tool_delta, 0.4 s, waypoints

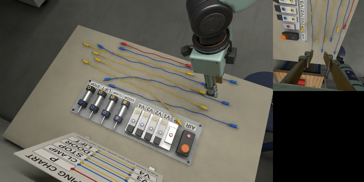R 243 637 269, 32 94 -14, 42 -1 91, 51. Camera 839, -7 92 37, 100 8 0

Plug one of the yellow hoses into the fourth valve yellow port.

R548536575501473500476
